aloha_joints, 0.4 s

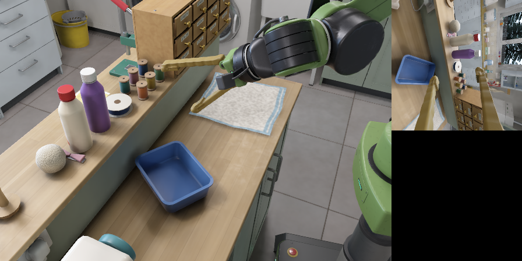R joints -37 -4 115 -49 58 -31, 642 240 398, 80 -19 -57, 58 -4 82, 96. Torso joints 322. Camera 461 844 837, 18 -72 -67, -97 -25 1
[-0.642, -0.068, 2.010, -0.848, 1.012, -0.533, 1.00, 0.322]

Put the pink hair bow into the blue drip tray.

[-0.574, 0.088, 1.962, -0.681, 1.080, -0.135, 1.00, 0.321]
